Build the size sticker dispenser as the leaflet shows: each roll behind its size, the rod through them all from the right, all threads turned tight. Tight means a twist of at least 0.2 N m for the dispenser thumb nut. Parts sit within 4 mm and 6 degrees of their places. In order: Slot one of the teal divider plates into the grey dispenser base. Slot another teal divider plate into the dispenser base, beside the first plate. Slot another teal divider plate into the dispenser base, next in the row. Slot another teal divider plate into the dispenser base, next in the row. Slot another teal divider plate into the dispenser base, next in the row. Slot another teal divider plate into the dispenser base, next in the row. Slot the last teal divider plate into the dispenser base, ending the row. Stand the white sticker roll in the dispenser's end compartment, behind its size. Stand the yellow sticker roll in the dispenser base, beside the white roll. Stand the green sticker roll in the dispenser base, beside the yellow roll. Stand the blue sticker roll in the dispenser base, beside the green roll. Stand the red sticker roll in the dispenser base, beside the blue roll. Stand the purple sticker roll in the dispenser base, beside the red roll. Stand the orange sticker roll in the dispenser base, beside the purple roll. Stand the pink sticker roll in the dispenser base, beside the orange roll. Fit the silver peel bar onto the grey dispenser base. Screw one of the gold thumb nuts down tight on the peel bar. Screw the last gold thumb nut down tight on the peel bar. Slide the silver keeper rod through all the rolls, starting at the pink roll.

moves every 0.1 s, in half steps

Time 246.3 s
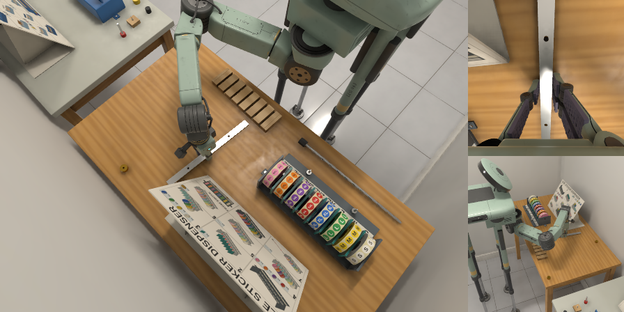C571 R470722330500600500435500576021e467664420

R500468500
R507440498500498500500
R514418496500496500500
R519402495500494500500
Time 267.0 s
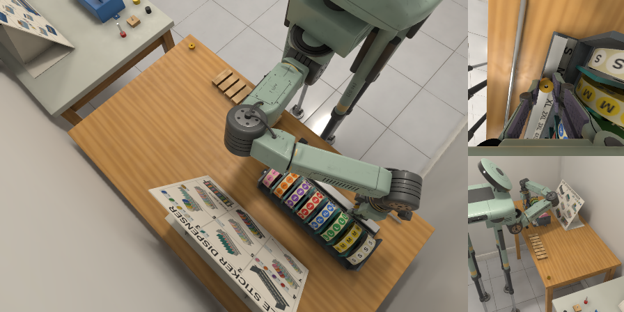C571 R585714282500600500445501417023e502652318

R498502496500600503500
R498502496499600502500e497502500
R497502497499602502500e496508499
R497502497500602503500
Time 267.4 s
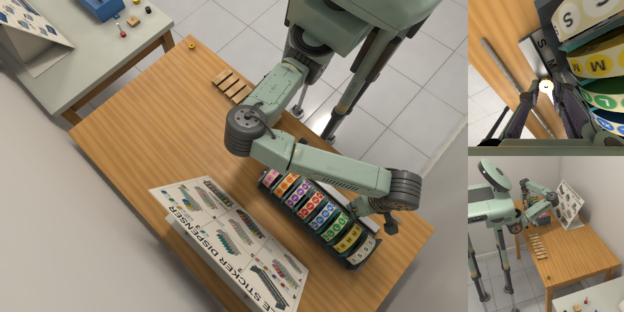C571 R585714282500600500405501469023e502653317

R497502497500600503500e503504497
R497502497500602503500e500508497
R497502497500602503500
R497502497500604503500e504498498
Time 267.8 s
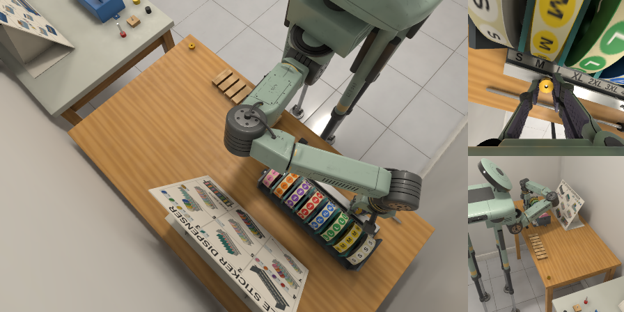C571 R586714282501600500410500543023e502652318

R497502497500602503500e500504497
R497502497500602503500
R496502499502598501500
R496502499502578501500
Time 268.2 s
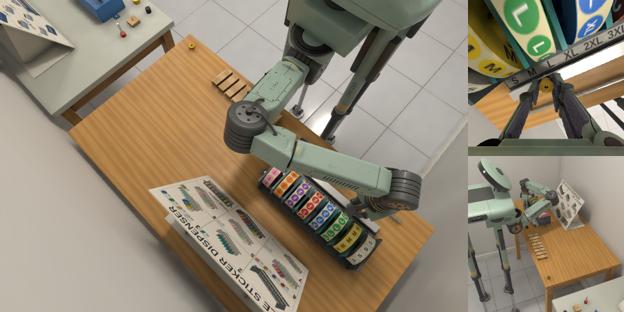C571 R585714282501600500474500597023e502649319

R497502500502556501500
R497502500502530501500
R497502500502510501500
hold
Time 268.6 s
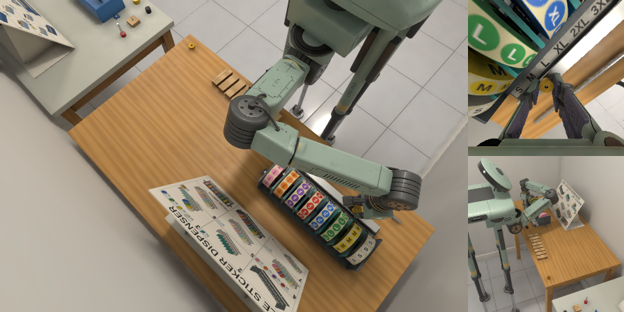C571 R585714282501600500501500600023e503646320

hold
R500500500500500500500
hold
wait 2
R497500500502476501510
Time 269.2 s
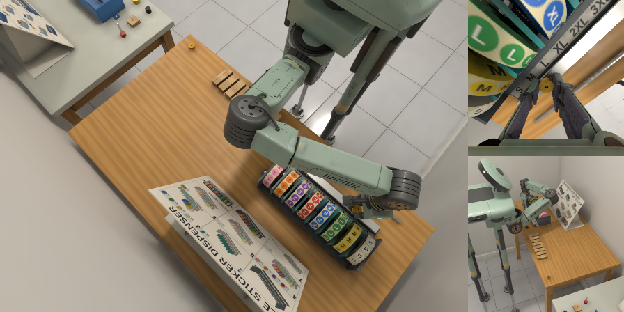C571 R585714282501600500499500600023e503646320

R497502500502450501500
R498502499502424501500
R500500500500404500500
R500500500500398500500
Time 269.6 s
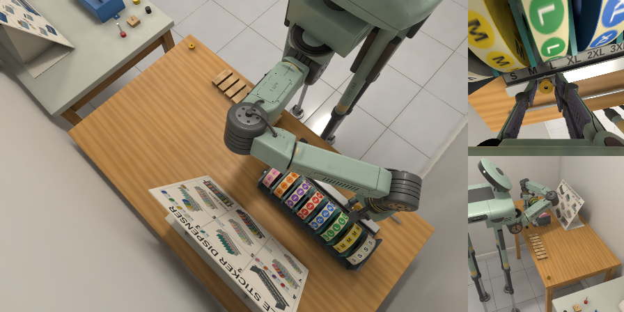C571 R585714282500600501450500586033e502651318

R500500500500394500500
R500502500500396500500e496536489
R500502500500396500500
R500500500501394498500
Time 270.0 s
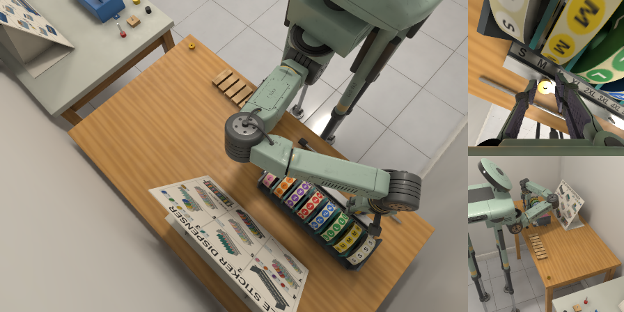C571 R585714282500600501403499523033e502658316

R500498500501396498500
R500500500498396499500
R500502500498392499500
R500500500500396500500
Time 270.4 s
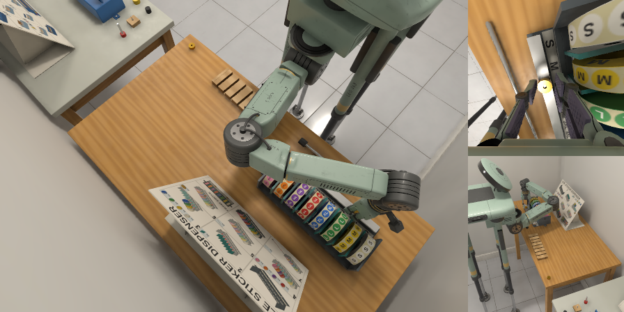C571 R585714282500600500415500447033e501663314

R502500501500394500500e506532490
R500500500500394500500
R500502500500392500500e499494502
R500500500500394500500
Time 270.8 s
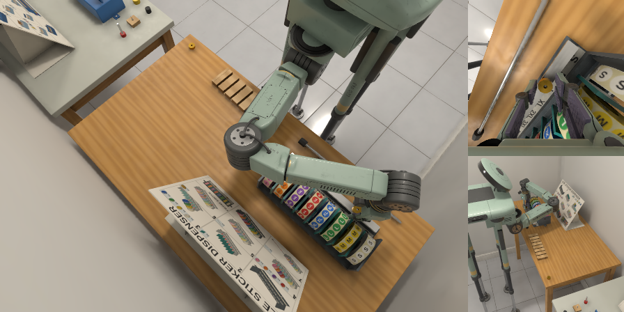C571 R585714282500600500481500402033e502667313

R500500500500396500500
R500500500501396498500e501506498
R498500499501394498500e499484504
R500500500500394500500
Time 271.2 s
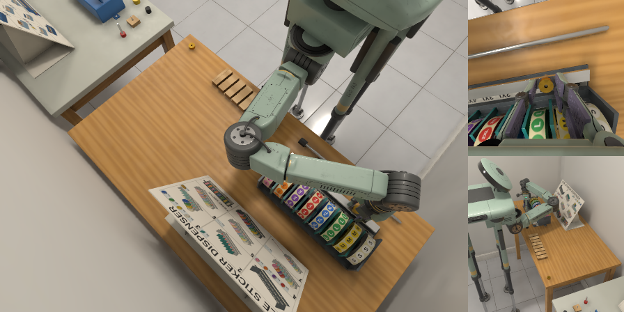C571 R585714282500600501565501424033e501666313

R500500500498396499500
R500500500501392498500e498510499
R500500500500392500500e500486503
R500500500500396500500
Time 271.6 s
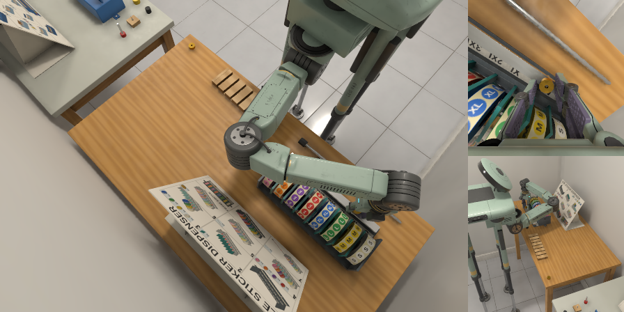C571 R585714282500600500599500485033e502666313

R500500500500396500500
R500500500501394498500
R500500500500396500500
R500500500498416499500
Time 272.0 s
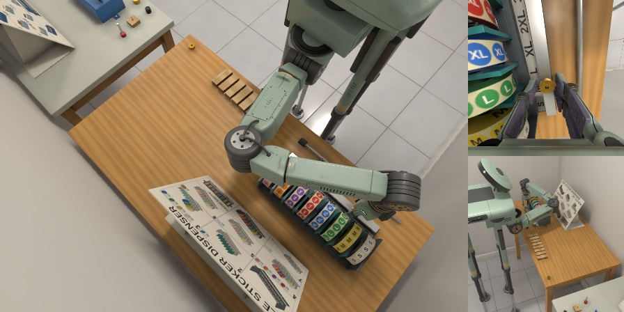C571 R585714282500600500575500566033e502670312

R500500500500444500467
R500500500500492500500
R502500501500538500500e500482503
R500500500500572500500e495450512
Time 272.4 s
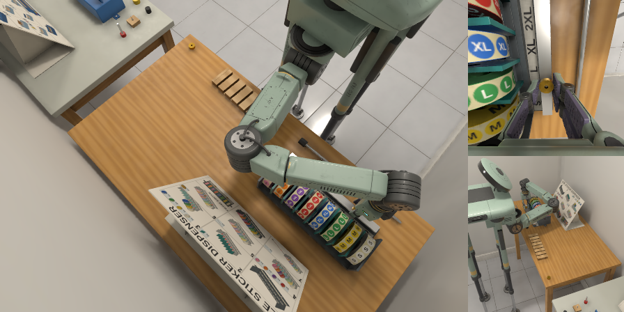C571 R585714282500600500573500568024e502670313

R498500499500596500500
R498500499499606502500
R498500499500608503500
R498500499502608501500
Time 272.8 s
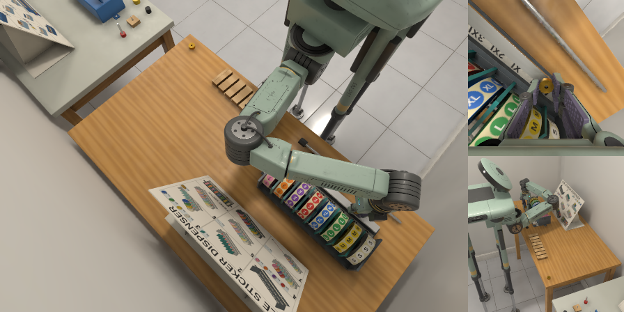C571 R585714282500600501600500499023e501661315

R498500499500610500500
R498500499499608502500e500482506
R498500499500608503500
R498500499500606503500
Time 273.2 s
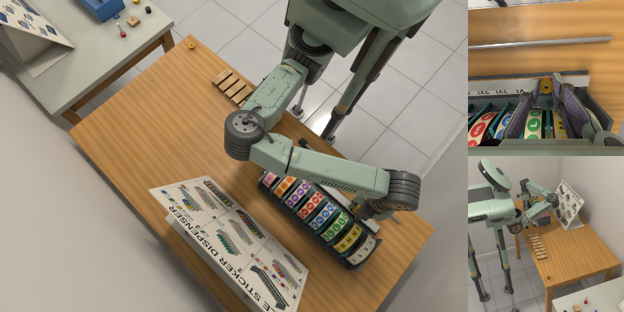C571 R585714282500600501568500426023e501657316

R498500499500608503500
R500500497500606503500
R500500497500608503500e503488503
R500500497499608502500e497518495
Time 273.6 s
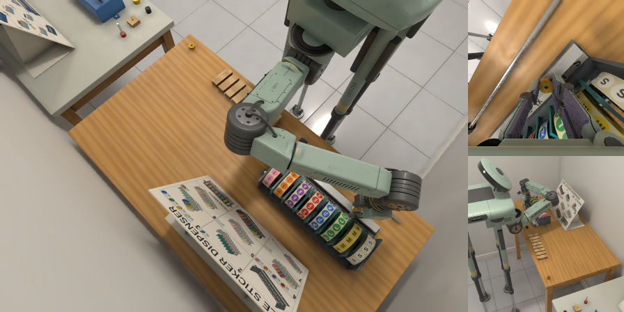C571 R585714282500600501482501402023e502651318

R498500499500606500500
R497500497502606501500e500498500
R497500497500608503500e503504497
R497500497500606503500
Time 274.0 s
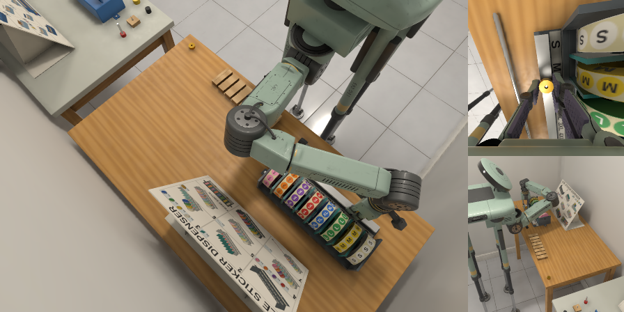C571 R585714282500600501416501445023e502653317

R497500497500608503500e501502498
R497500497500606503500e498504499
R497500497500608503500e502492501
R497500497500608503500e501502498
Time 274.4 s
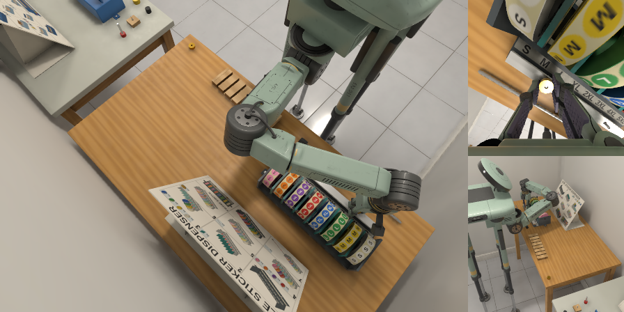C571 R586714282501600500403500523023e502652317

R497500497500608503500
R497500497500608503500e503496500
R496500499500606503500e500506497
R496500499502608501500
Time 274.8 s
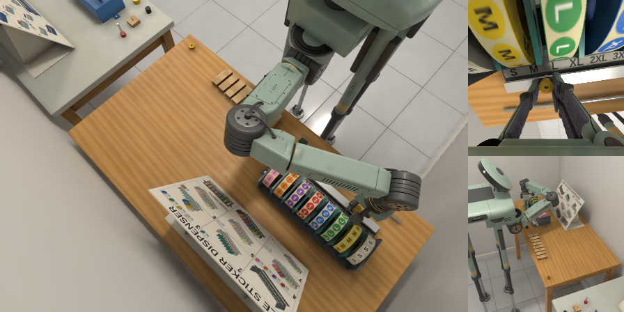C571 R585714282501600500449500586023e502652317

R497500500502606501500
R497500500500586503500
R497500500502558501500
R497500500502534501500
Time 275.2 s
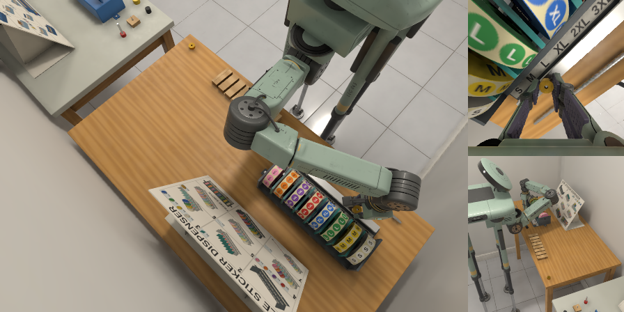C571 R585714282501600500504500600023e503647319

hold
hold
R497500500502476501510e500512494
R497500500502450501500
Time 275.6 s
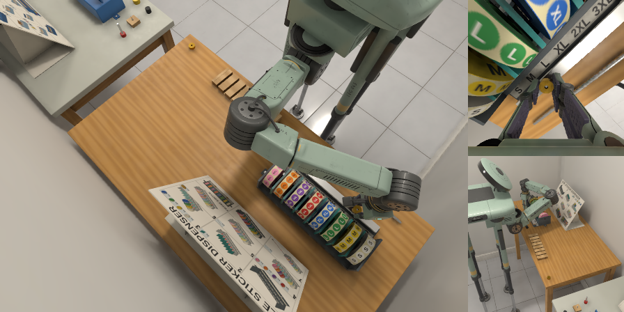C571 R585714282500600500494500600025e503647319

R497500500500424500500
R500500500500404500500
R500500500500396500500e495538488
R502500501500392500500
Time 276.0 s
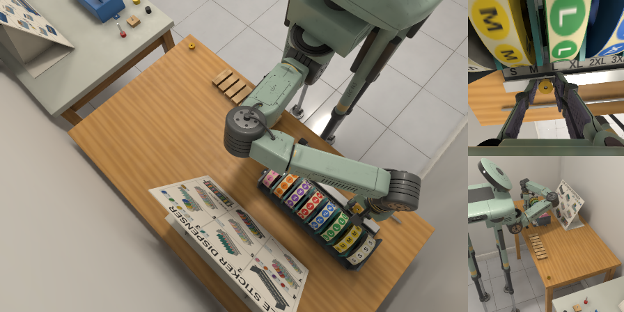C571 R585714282500600501430500571033e502654317

R500502500500392500500
R500500500500394500500
R501500498500394500500
R500500500500394500500
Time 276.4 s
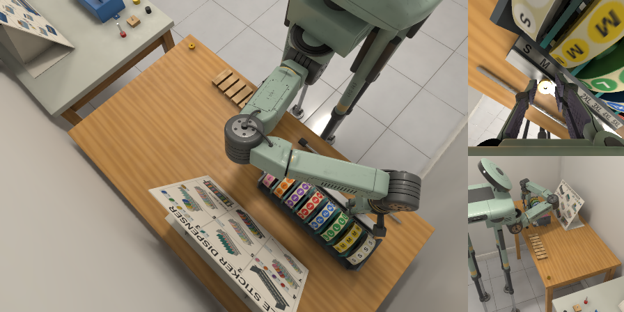C571 R585714282500600500400500507033e501660315

R500500500500394500500e499532492
R500502500501394498500
R500500500501396498500
R500500500498396499500
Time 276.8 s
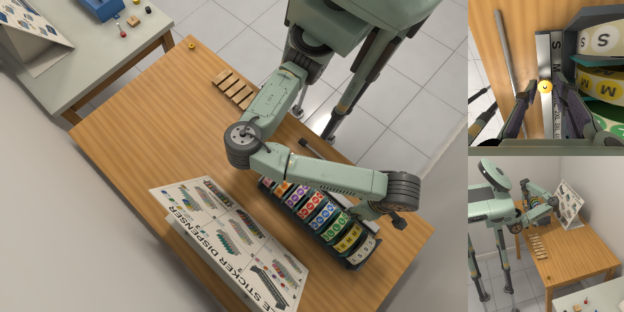C571 R585714282500600501433501426033e501666314

R500500500498392499500
R500500500500394500500e502490501
R500500500500394500500
R500500500500392500500
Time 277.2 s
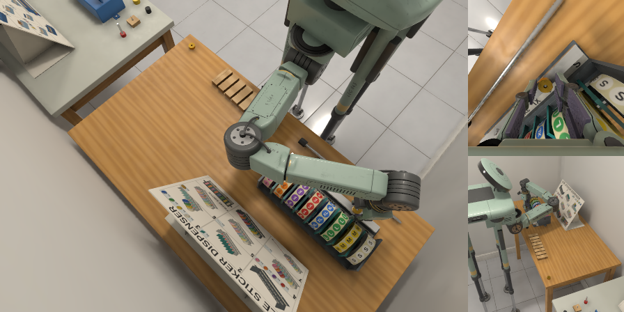C571 R585714282500600500508500400033e501667313

R500500500500392500500e503508497
R500500500500392500500e496486505
R500500500501396498500
R500500500501392498500
